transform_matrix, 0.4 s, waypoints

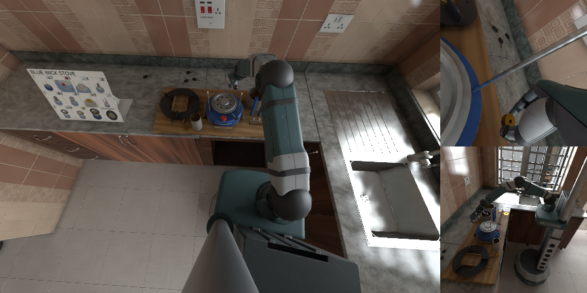R 725 236 110, 8 -24 -97, 77 63 -10, 9, tips 15 31 124, 15 66 125, 6 44 68. Base. Head 12 67. Camera -3 185 831, 38 8 -92, 20 -98 0
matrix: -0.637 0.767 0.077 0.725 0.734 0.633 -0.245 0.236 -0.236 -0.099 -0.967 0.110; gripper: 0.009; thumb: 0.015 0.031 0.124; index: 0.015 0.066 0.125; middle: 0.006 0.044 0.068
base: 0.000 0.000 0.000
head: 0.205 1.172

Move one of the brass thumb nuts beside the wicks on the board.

matrix: -0.615 0.786 0.063 0.701 0.753 0.609 -0.248 0.204 -0.233 -0.105 -0.967 0.191; gripper: 0.000; thumb: 0.015 0.036 0.123; index: 0.016 0.061 0.124; middle: 0.006 0.044 0.067
